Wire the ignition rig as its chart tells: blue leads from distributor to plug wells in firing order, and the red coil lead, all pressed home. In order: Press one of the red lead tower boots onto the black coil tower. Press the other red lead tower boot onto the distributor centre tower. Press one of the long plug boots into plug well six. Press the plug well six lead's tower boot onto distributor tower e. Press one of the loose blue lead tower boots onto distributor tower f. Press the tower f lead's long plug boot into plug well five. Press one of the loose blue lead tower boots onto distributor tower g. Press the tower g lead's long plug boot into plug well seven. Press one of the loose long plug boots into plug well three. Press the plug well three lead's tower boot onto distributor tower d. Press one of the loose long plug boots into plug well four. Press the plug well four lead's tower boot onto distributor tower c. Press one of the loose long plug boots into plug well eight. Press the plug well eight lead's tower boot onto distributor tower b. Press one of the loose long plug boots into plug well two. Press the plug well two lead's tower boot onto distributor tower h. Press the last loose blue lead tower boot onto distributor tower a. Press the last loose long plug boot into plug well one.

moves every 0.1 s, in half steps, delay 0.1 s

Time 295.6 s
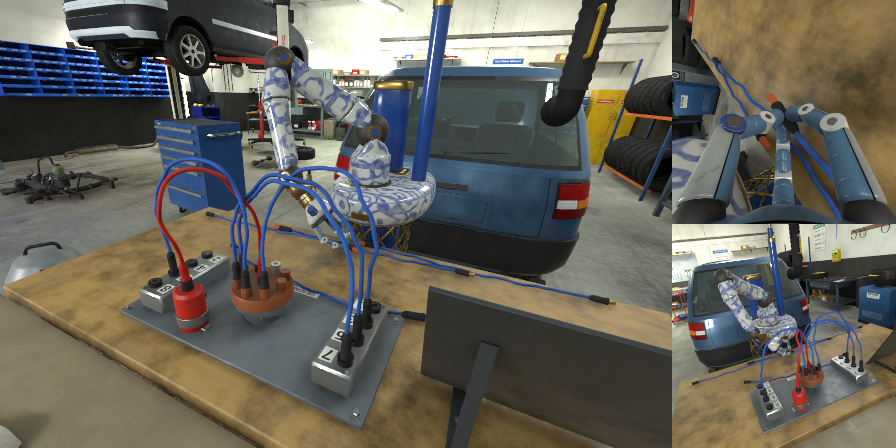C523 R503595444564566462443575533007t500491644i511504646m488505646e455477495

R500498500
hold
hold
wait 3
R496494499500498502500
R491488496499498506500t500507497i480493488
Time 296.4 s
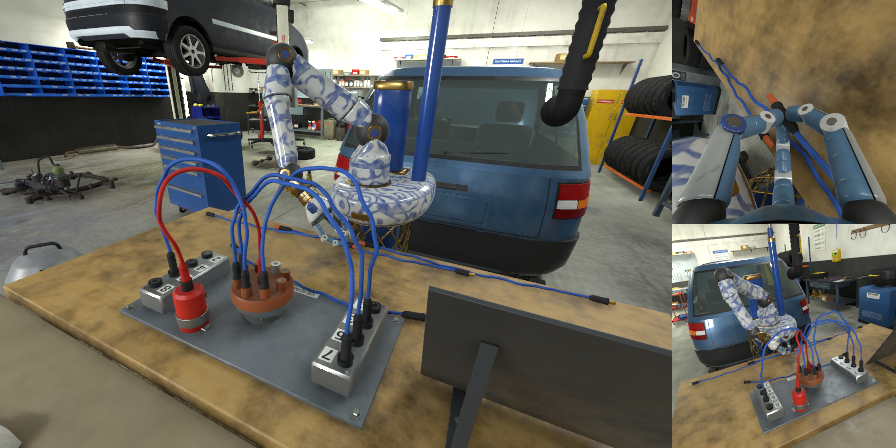C523 R503595444565566462443575533007t500491644i511504646m488505646e455476495

R480482488495496515500
R465478481492492523500
R448472472490488533500
R435468466490486543500
R424466460489482551500
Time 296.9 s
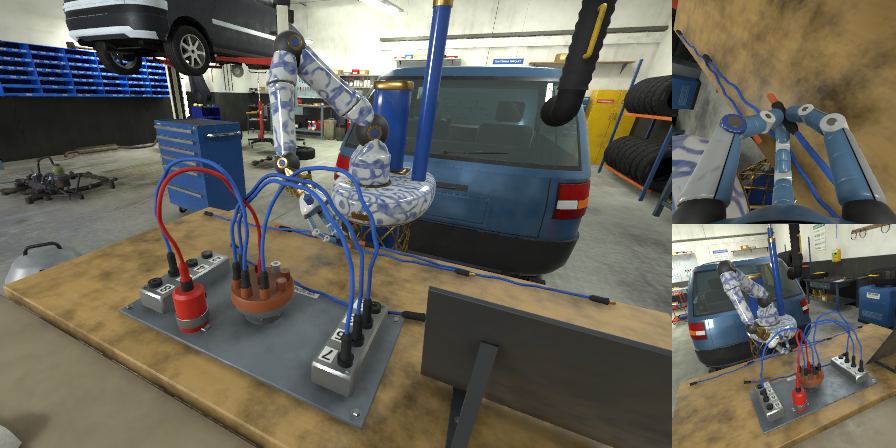C523 R493589439552576462426563524007t500491645i511505646m488505646e466464493

R418466457488480553500m519493488
R416468456490478555500
R416468456494476556500
R416468456496476556500
R414468456498476555500
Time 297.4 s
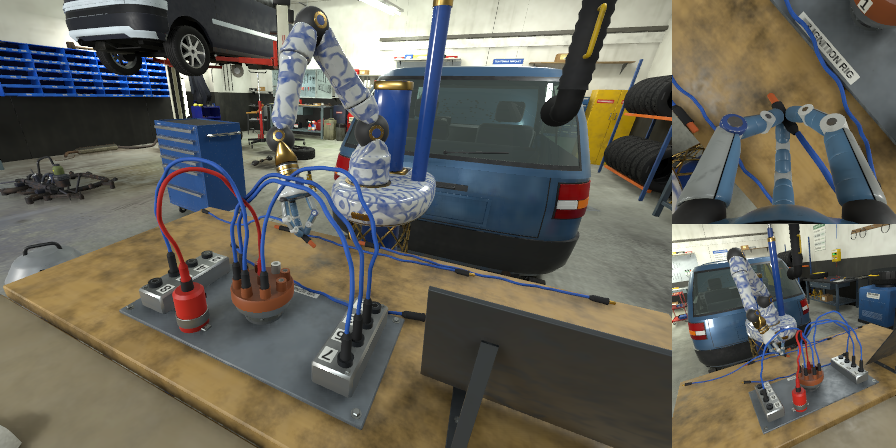C523 R470581428518591463402520503007t500491645i511505646m488505646e481454488

R414470456502476555500
R414470456504476556500
R416470456506476556500
R416470458508476556500
R416474458510478555500m520493488
